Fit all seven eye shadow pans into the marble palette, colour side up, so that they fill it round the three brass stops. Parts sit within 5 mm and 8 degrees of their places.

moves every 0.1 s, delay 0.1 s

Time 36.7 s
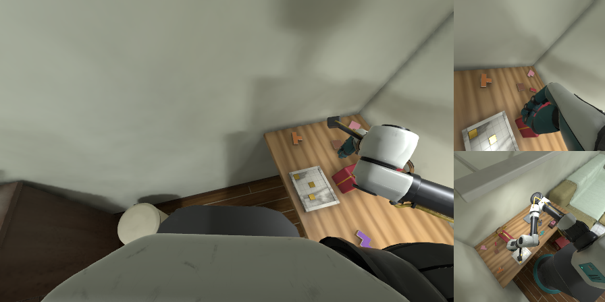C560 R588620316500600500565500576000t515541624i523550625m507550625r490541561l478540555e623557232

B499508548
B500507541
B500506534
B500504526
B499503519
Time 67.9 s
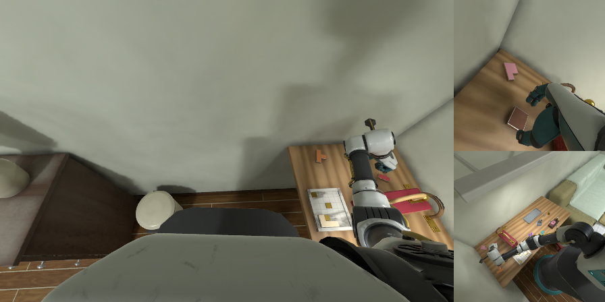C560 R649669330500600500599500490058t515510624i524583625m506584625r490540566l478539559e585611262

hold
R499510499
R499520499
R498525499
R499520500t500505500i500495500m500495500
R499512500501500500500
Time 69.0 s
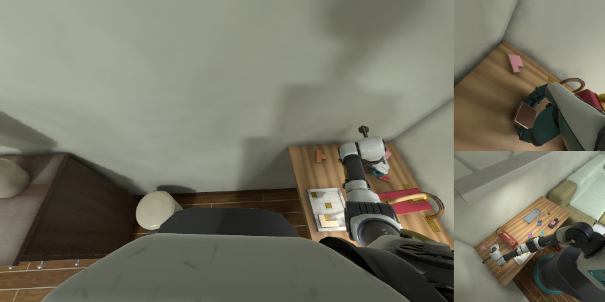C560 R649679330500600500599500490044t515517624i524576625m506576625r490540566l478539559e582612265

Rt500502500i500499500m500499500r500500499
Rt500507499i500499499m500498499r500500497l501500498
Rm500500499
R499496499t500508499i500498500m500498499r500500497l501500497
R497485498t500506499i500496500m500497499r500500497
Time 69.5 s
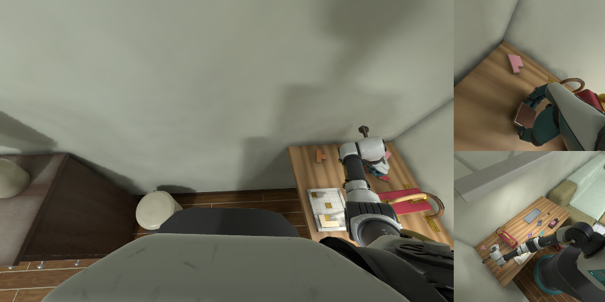C560 R649679330500600500599500490042t515518624i524574625m506575625r490540564l479540558e582612265

R493473495m500496499r500500497l500500498
R484464489r500500497l500500498
R475461482500498500500
R463465477
R451473472500497500500t501506500r500501499l500501499
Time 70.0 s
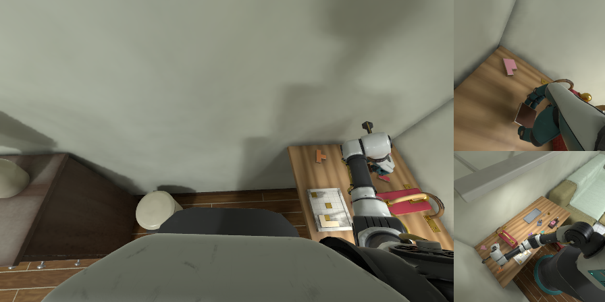C560 R644668326500600500600500491041t515518624i524574625m506574625r490540560l479540555e585614254

R441485469499497501500
R437493467499497501500
R437497466499497501500
R439499463500496500500
R443500458500496500500
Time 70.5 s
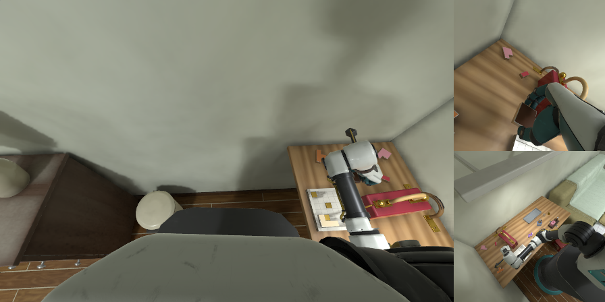C560 R618660312500600500600500496041t515517625i524574625m506574625r490541559l478541554e580619233

R447502452500495501500
R454506452499496501500
R460514458499496501500
R470521471
R482524485500498500500
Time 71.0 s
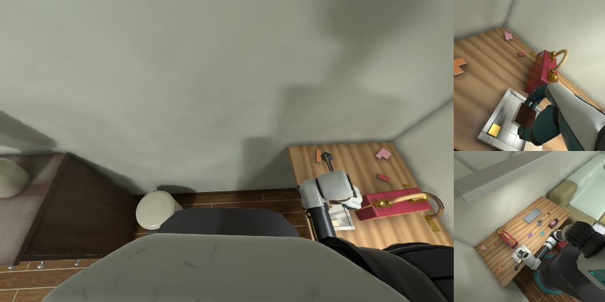C560 R595663291500600500600500503041t515517625i524574625m506574625r490541559l478541554e561623211

R492519496
R497510500
R499502501
hold
hold
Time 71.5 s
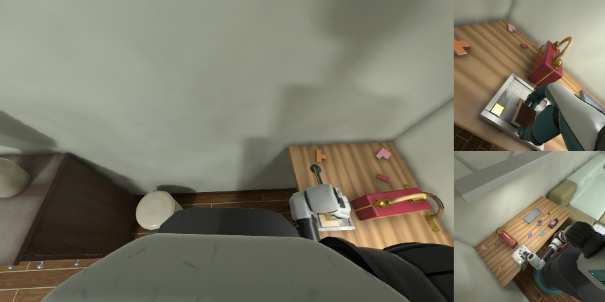C560 R590670287500600500600500504041t515517625i524574625m506574625r490541559l478541554e553623206

hold
R499499501
R499499502
R499500503
hold
hold
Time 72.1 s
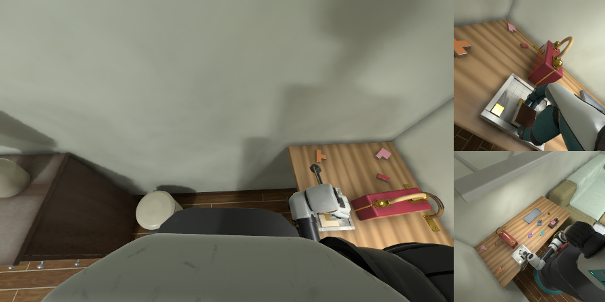C560 R590671288500600500600500504041t515517625i524574625m506574625r490541559l478541554e553623206

hold
R500499500501501501500
R501501500501501502500
R501501500501501502500
R500501501
R499502501
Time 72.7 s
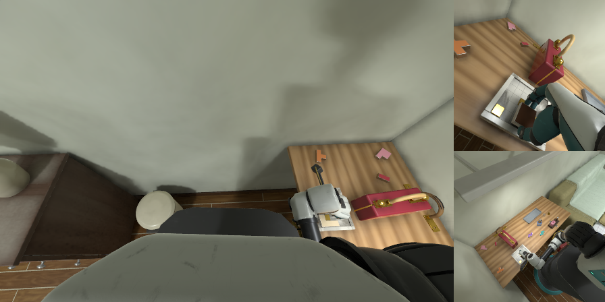C560 R591671288498600502600502503041t515517625i524574625m506574625r490541559l478541554e555622206

R499503501
R499504501
R499504501
R499505500
R499504500t502507499i499497499m500498500r500501499
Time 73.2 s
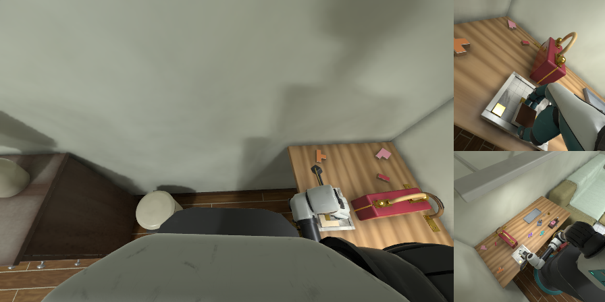C560 R591673288498600502600502503041t515517625i524574625m506574625r490541559l478541554e555622206

R499503499
R498501499
hold
hold
Rt500505499
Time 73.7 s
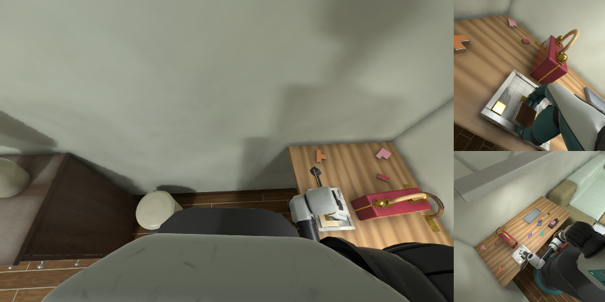C560 R590675287498600502600502503041t517518624i524575625m506575626r490542559l478541554e554622206

hold
hold
Rt500503500i500498500m500498500
Rt501500500i500501500m500499500
Rt500498500i500502500m500502500
Rt500496500i500504500m500504500
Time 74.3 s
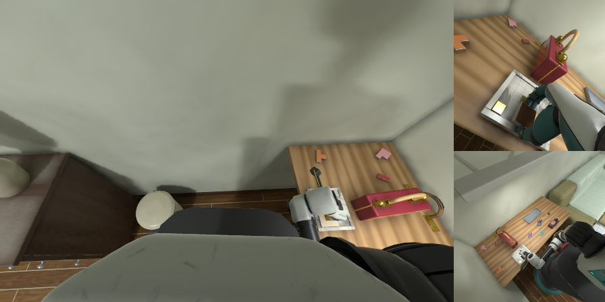C560 R590675287498600502600502503042t516518624i524575625m506575626r490542559l478541554e554622206

Rt500496500i500504500m500505500
Ri500503500r500500501l500500501
Rt500498500r500499504l501499503
Rt499499500r500499505l500499504
Rt499500500r500499505l500499504
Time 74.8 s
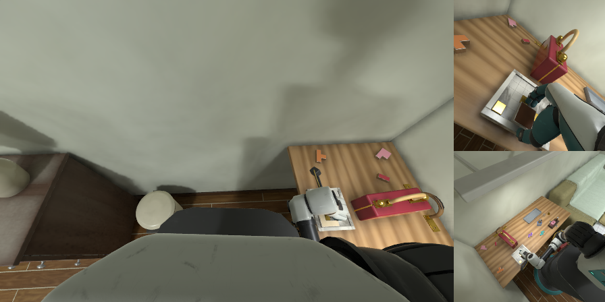C560 R590675287498600502600502503051t516513624i524580625m506580626r490541560l478540555e554622206

Rr500499503l500499502
Rr500500502l500500502
Rl501500501
Rr500500501
R499497501
R500486501
R502474504500501499500t500497500i500504500m500503499
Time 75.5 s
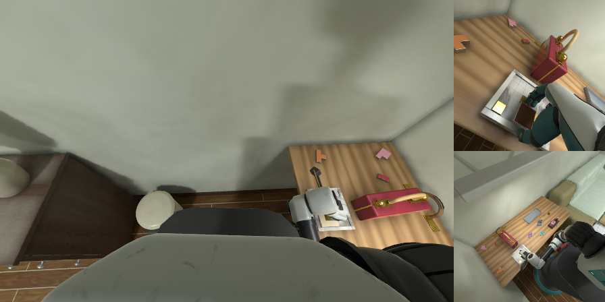C560 R590675287498600502600502503052t515513624i524580625m506580626r490540566l479539559e554622206

R510462514500504499500
R519458526499508500500
R527459538499511500500m500501500
R530465544499514500500
R536469543499514499500
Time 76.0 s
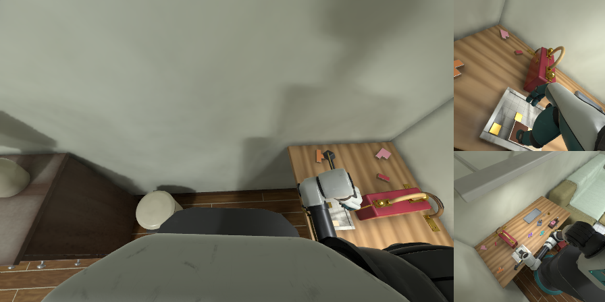C560 R597659295499600502600502494058t515511624i524583625m506583625r490540566l479539559e565623217

R542470539499513499500
R549471534499511499500
R551472531499510500500
R549474527500509500500
R542477524500508499500
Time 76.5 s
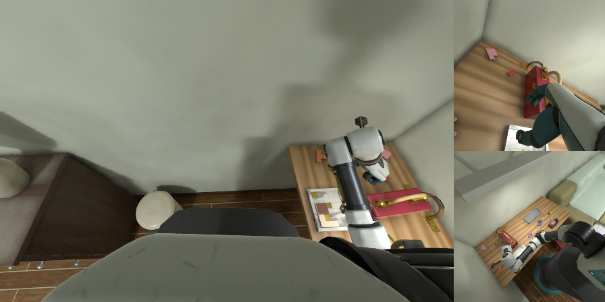C560 R618646313499600500597501474058t515510624i524583625m506583625r490540566l479539559e584617241

R532482518500506499500
R522487513500504499500
R511492506500502499500
R504496502
hold
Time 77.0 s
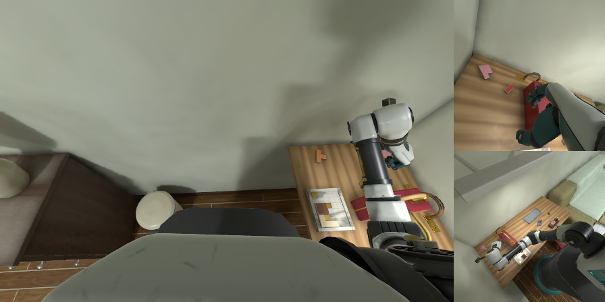C560 R633638321500600500594500465058t515510624i524583625m506583625r490540566l479539559e591610253

R499499500500500500500
hold
R499498500
B503497498
B511489490
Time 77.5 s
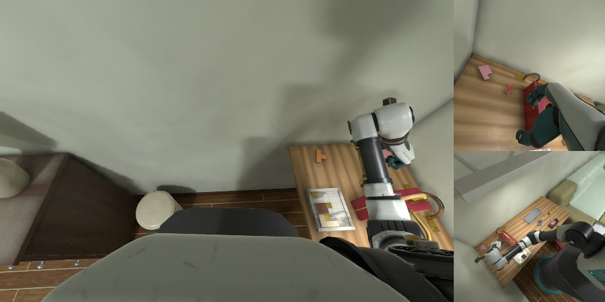C560 R633638321500600500594500465058t515510624i524583625m506583625r490540566l479539559e590610254

B522479479
B532469470
B538463465
B539461464
B535466467
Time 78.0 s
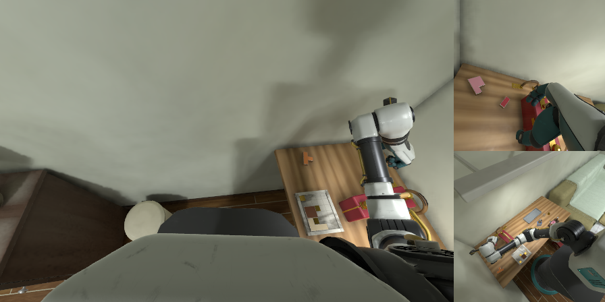C560 R634638322500600500594500465058t515510624i524583625m506583625r490540566l479539559e592610255

B526475475
B514486486
hold
hold
hold
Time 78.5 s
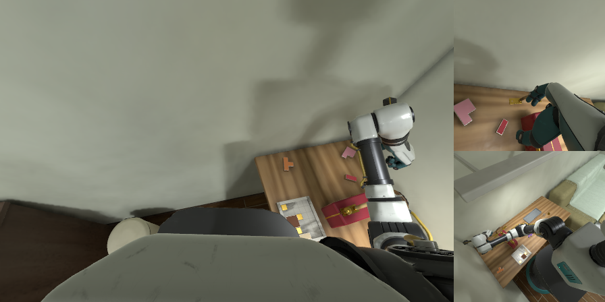C560 R631638320499600500594500465058t515510624i524583625m506583625r490540566l479539559e589610251

hold
hold
hold
hold
hold
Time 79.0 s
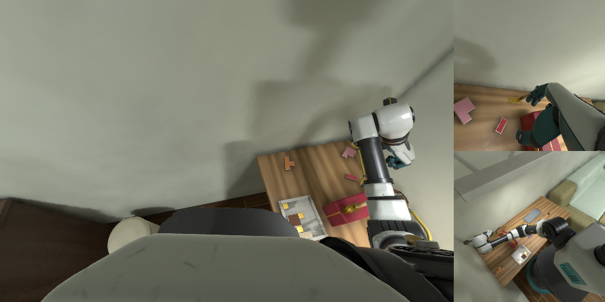C560 R633638321500600500594500465058t515510624i524583625m506583625r490540566l479539559e591610253

hold
hold
R499500500
R500510501497500501500
R499522501494500502500
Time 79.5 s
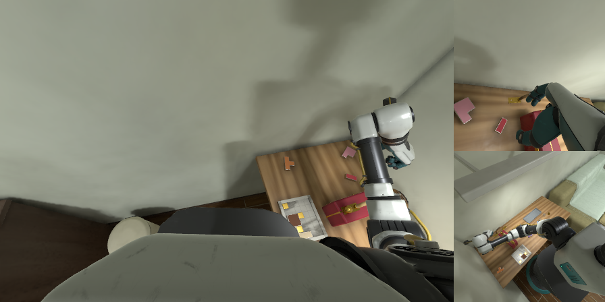C560 R633638321500600500594500465058t515510624i524583625m506583625r490540566l479539559e591610254

R499539501492500503500
R499550501492500503500
R499554501493500502500
R498548501493500502500
R498537501493500502500
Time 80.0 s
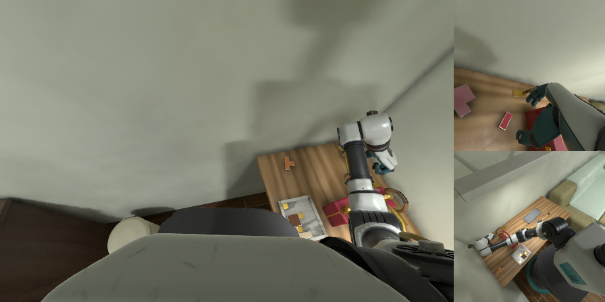C560 R633657321495599488593500465058t515510624i524583625m506583625r490540566l479539559e582614260

R499525501493500502500
R499513500496500501500
R499504499
hold
R499498499500500500500
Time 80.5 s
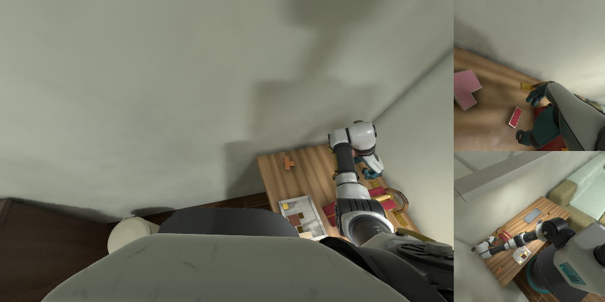C560 R633669321492598479593500465058t515510624i524583625m506583625r490540566l479539559e577614267

R499498499
hold
R499504499
R500515499
R499523499
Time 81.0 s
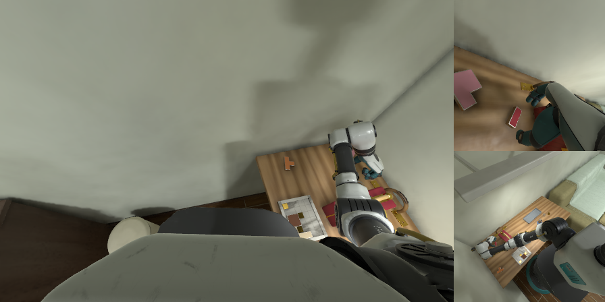C560 R633669321492598479593500465058t515510624i524583625m506583625r490540566l479539559e577614267

R499523500
R499516500t500505500i500495500m500495500
R499507499
R499501499t500505500i500495500m500495500
Rt500504500i500495500m500495500
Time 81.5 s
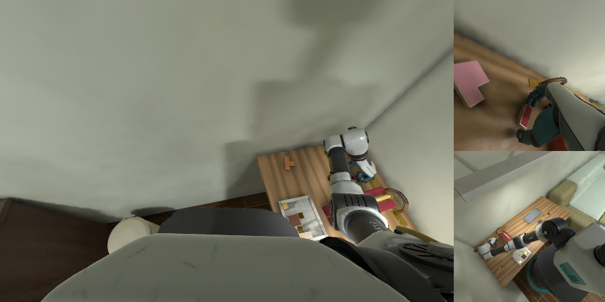C560 R633679321492597479593500464051t515513624i524580625m506580625r490540566l479539559e574613270

Rt500504500i500495500m500495500
Rt500504500m500495500
Rt500504500i500495500m500495500
Rt500501500i499500500m500499500
Rt500506499i500498500m500498499r500500498l500500499
Ri500499500m500499499r500500497l500500497
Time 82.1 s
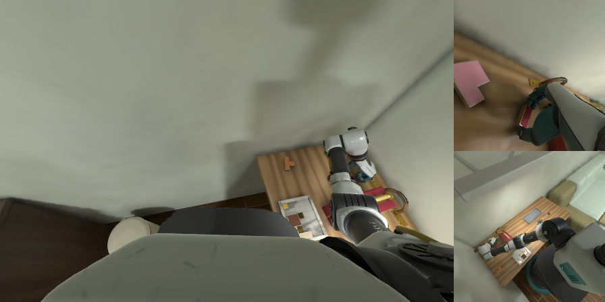C560 R633679321492598479593500465042t515517625i524574625m506574625r490540566l479539559e574613270

R499492499501499499500t500507499i500497500m500497499
R498481499502498499500r500500497
R493467500503494499500r500500497l500500498
R486457502503487499500l500501498
R480453503504481499500
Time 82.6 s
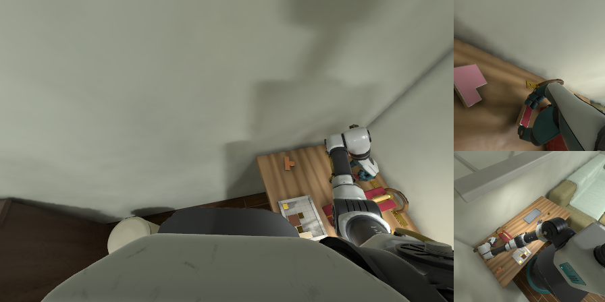C560 R632673321494598481595500468041t515518624i524575626m507575625r490540562l479539556e576615266

R476454504504476499500r499501498l500501498
R474456505503474500500
R472458505503473500500
R472460506503473501500
R473462506503472501500
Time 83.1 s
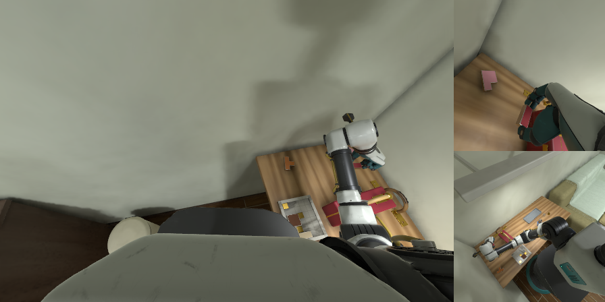C560 R622652324501599486600499505041t515518624i524575626m507575625r490541559l478541554e578618251

R473461506503472501500
R473461506504472502500
R473461506504473502500
R474461506503473502500
R474462506503474503500
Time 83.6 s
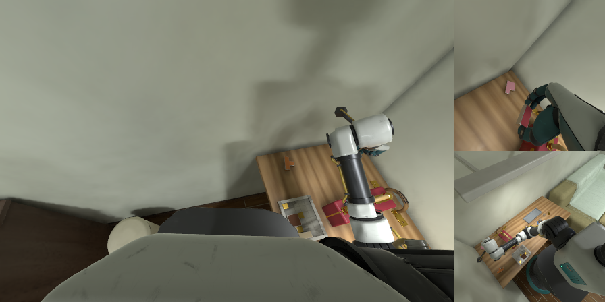C560 R609634327504600494587499550041t515518624i524575626m507575625r490541559l478541553e584616243

R476465506502475503500
R480472505502480503500
R485479504502485503500
R490486502502491503500
hold
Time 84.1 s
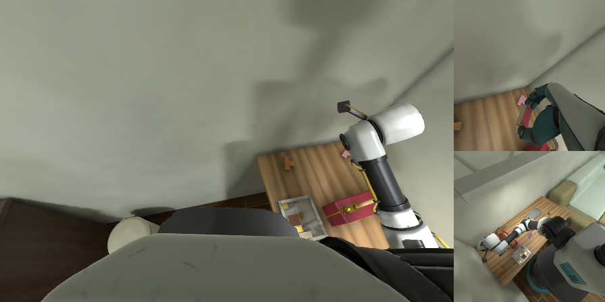C560 R599620329502600499563500578041t515518624i524575626m507575625r490541559l478541553e598606239

hold
R498499502500500501500
hold
hold
B500500499
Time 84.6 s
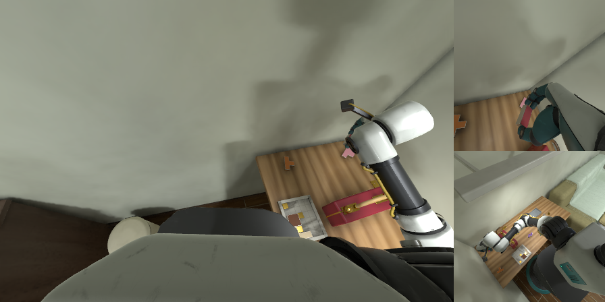C560 R598618330500600500560500580041t515518624i524575626m507575625r490541559l478541553e603600238

B497502492
B490505478
B483509462
B477512448
B472516436
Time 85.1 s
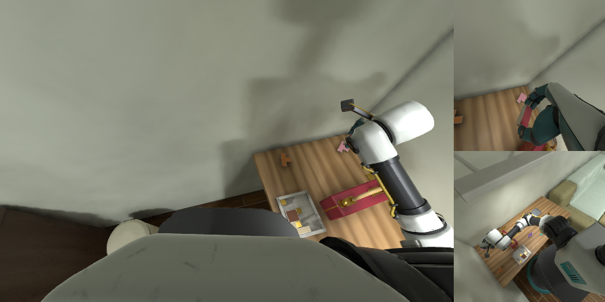C560 R598618329500600499560501580041t515518624i524575626m507575625r490541559l478541553e602600235

B469518430
B468519425
B469518426
B471517431
B475515441
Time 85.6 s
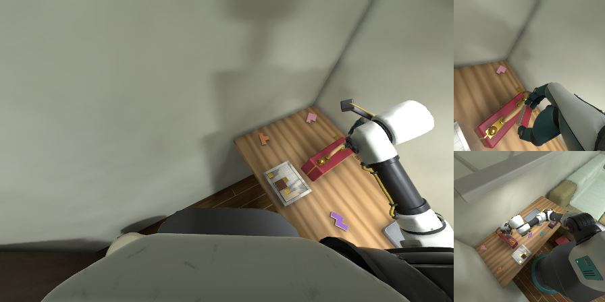C560 R598618330500600500560500580041t515518624i524575626m507575625r490541559l478541553e603601238

B480512452
B486508467
B493503484
hold
hold
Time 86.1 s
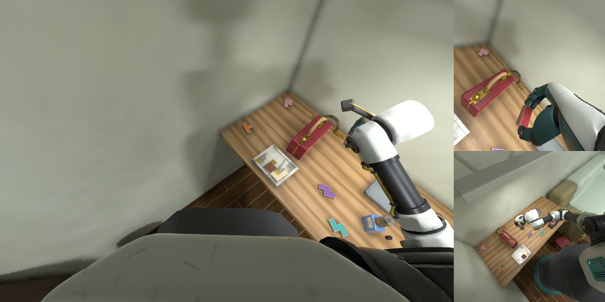C559 R599618330500600500560500580041t515518624i524575626m507575625r490541559l478541553e604601239

hold
hold
hold
hold
hold
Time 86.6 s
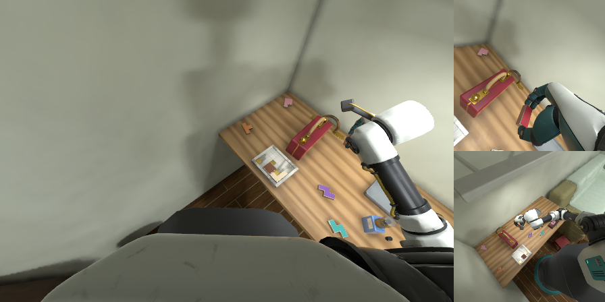C560 R598618329500600500560500580041t515518624i524575626m507575625r490541559l478541553e603600237

Rt501505500i500496499r500501500
hold
hold
R491506500499495499500
R482514499499489497500
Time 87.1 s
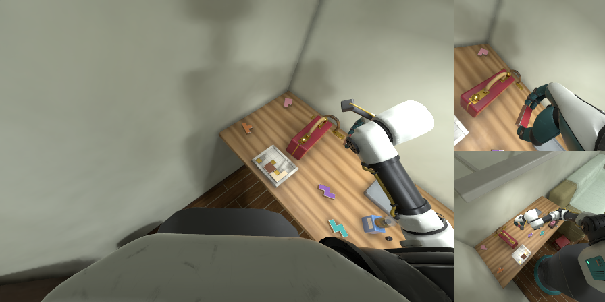C560 R598618330500600500560500580041t516517625i524574625m507574625r490542559l478541553e603600237

R470524498498481497500
R464531498498475496500
R460535497499472496500
R460537497499471496500
R462537499499471497500
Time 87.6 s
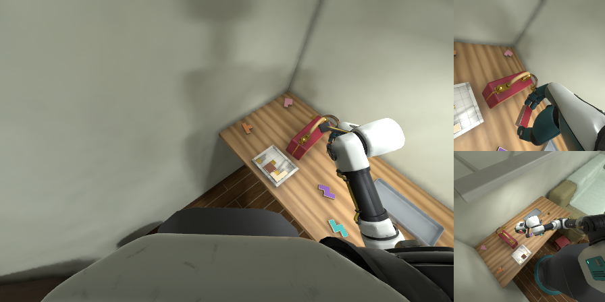C560 R586630329505600498532500595041t516517625i524574625m507574625r490542559l478541553e585616235

R465538502499470497500
R470538508500469496500
R475538513501468496500
R478538517501468497500
R481538518502468497500
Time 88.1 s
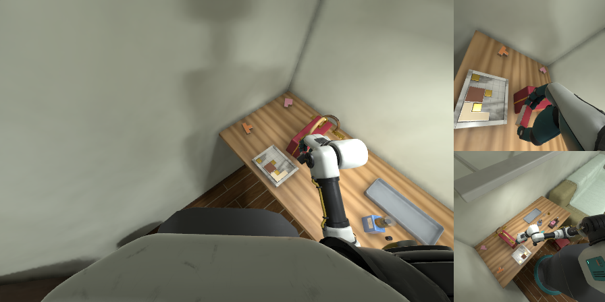C560 R571648331512599502483501598041t516517625i524574625m507574625r490542559l478541553e567625232

R482537517502470497500
R484535514502475497500
R488531509502483497500
R493526503503491497500
R497515500
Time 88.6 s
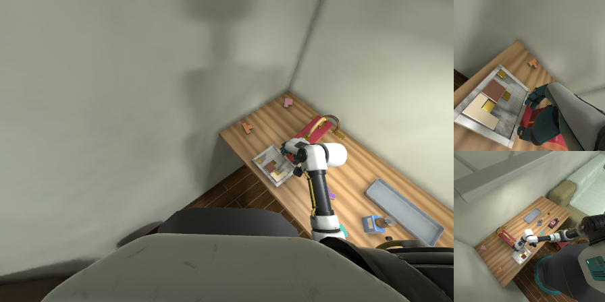C560 R563666338514598510442500582041t516517625i524574625m507574625r490542559l478541553e561627237

R499506499
hold
hold
hold
R499498500
R499498499
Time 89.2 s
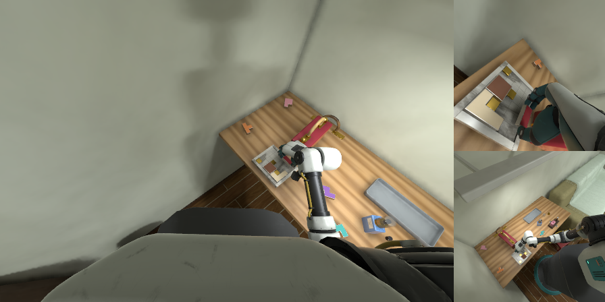C560 R563671338516598512440500580041t516517625i524574625m507574625r490542559l478541553e560627237

hold
R499498499
hold
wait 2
R499505501499499499500
R499509501
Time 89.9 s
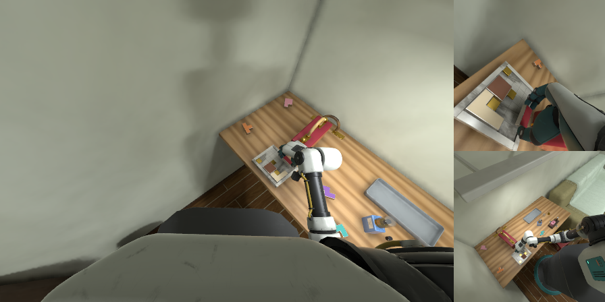C560 R563670338516598512440500580041t516517625i524574625m507574625r490542559l478541553e560627236

R499509501
R499504500
R499502500
R499503500
R500504501
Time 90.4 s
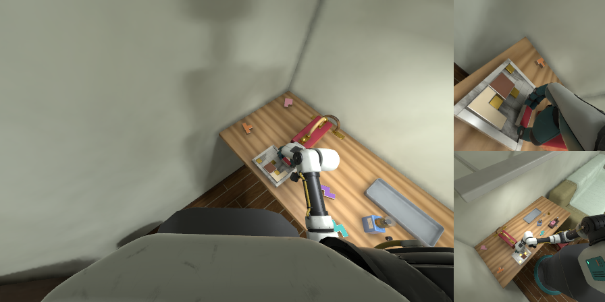C560 R563674338516598511439501579041t516517625i524574625m507574625r490542559l478541553e559627237

R500503501
R500501501t501507499i500498500m499498500
hold
hold
Rt500503500i500498500m500499500
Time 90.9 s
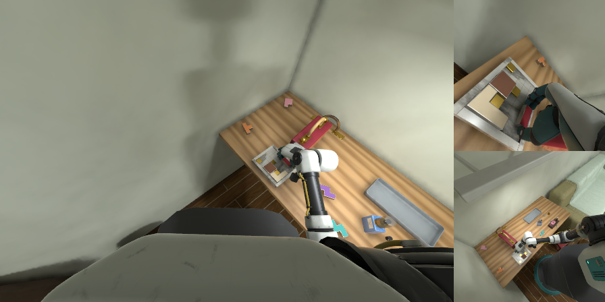C560 R563675338516598511439501579041t516518625i524574625m506574625r490542559l478541553e559627238

Rt500499500i500499500m501500500
Rt500497500i500502500m501502500
Rt500495500i500504500m500504500
Ri500505500m500505500
Rr500500502l500500501
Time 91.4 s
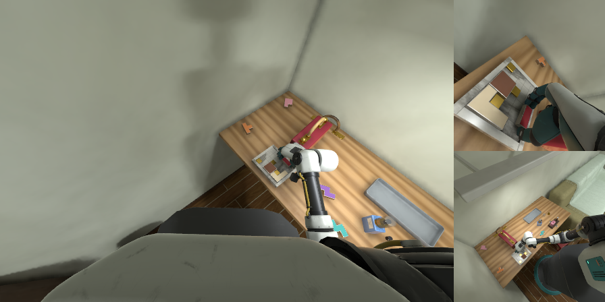C560 R564675338516598511439501579046t516515625i524576626m507576625r490542559l478541553e559627238

Rt499499500r500500503l500500502
Rt499500500r500500503
Rl500500502
Rr500500502
Rl500500502
hold
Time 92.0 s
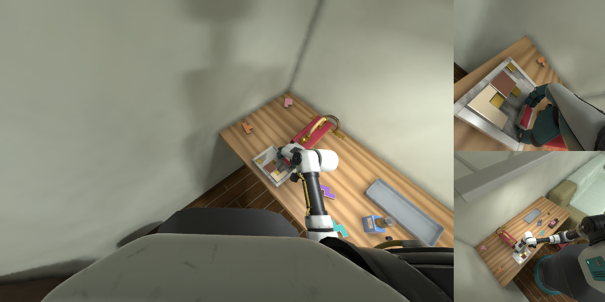C560 R564676338516598511439501579052t515512625i524580626m506580625r490542563l478540556e559627238

Rr500499501
R499497500t500501500r500499501
R500486500500500501500r500499501l501500501
R501474498499502501500t500498500i500504500m500504500r500500502
R506464490499508502500r500500502
R511463480498516502500m500503500l500499501
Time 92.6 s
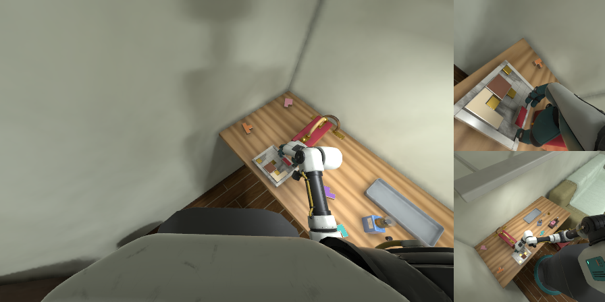C560 R564669338515598511440501580054t515512625i524581626m507582625r490541565l478540558e561627237

R515473470498524502500
R518485466499529502500
R519494463499531502500l501499501
R520497463500531502500
R520499463500531502500
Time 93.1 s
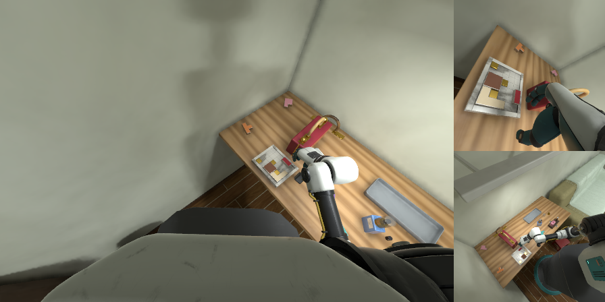C560 R572660323514599503479500598057t515511625i524583626m507583625r490541566l479539560e567624222

R520499464500530502500
R520499464500531502500
R520499464500531502500
R520500463500531502500
R521499463501531502500
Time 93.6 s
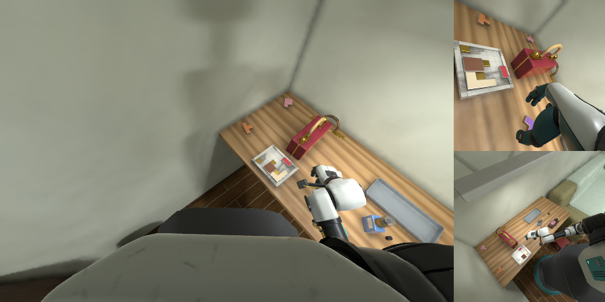C560 R582660305510599497530500596058t515511625i524583626m507583625r490540566l479539560e571617205

R521499463501531502500
R521499464501531502500
R520500464501531502500
R520500464501531501500
R520500463501532501500
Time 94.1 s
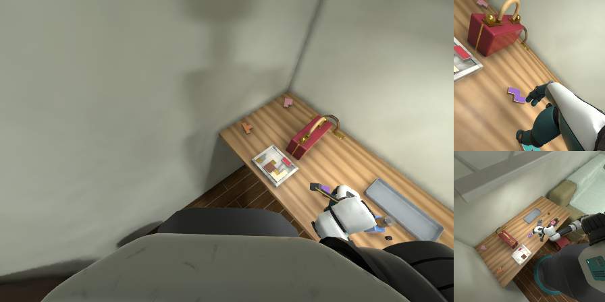C560 R592660287504600496573500569058t515511625i524583626m507583625r490540566l479539560e580605193

R520501464502531501500
R518508468502528501500
R515515472502523501500
R509519481502516501500
R504519490502509500500
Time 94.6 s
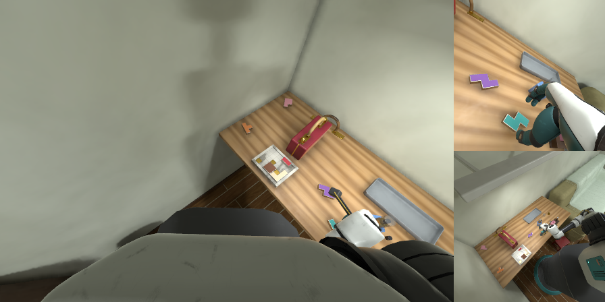C560 R601664271500600499595500530058t515511625i524583626m507583625r490540566l479539560e587594187

R501513497
hold
hold
hold
hold
R499510501
